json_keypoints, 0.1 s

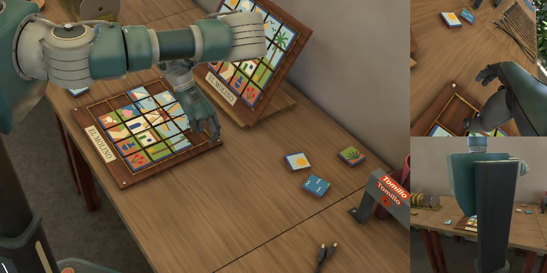R 364 -320 886, -1 -2 -100, -50 -87 2, 72, tips 15 3 124, 24 90 126, 6 90 126, -10 40 66, -22 39 59. Base. Camera -566 -640 1848, 67 23 -71, 33 -95 1
{"arm": {"points": [365.3, -318.1, 1006.4, 386.4, -280.5, 885.3, 340.7, -360.2, 887.5], "thumb": [15.3, 3.1, 124.5], "index": [24.2, 90.2, 125.5], "middle": [6.0, 89.9, 125.5], "ring": [-9.6, 40.5, 66.2], "little": [-21.7, 39.4, 59.4]}, "base": [0.0, 0.0, 0.000]}

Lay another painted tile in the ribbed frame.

{"arm": {"points": [353.4, -389.5, 1005.7, 374.8, -350.0, 885.2, 332.5, -431.9, 886.1], "thumb": [15.4, 3.2, 124.5], "index": [24.1, 90.4, 125.5], "middle": [5.9, 90.1, 125.5], "ring": [-9.6, 40.5, 66.3], "little": [-21.6, 39.4, 59.5]}, "base": [0.0, -0.1, 0.000]}
